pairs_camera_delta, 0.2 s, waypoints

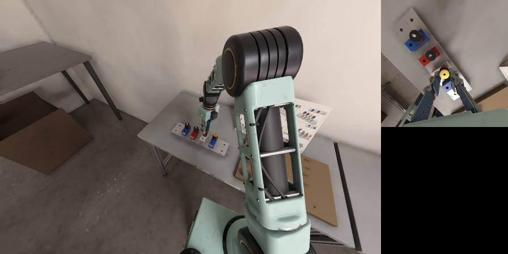R 92 13 766, 0 64 77, 77 -49 41, 26. Base. Head 24 50. Camera 694, 0 -64 -77

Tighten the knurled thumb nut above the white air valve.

position x=+0 y=+0 z=-1 rotation rx=+0.0 ry=+4.3 rz=+5.1 grip=+15 | base forward=+0 left=+0 turn_left=+0.0
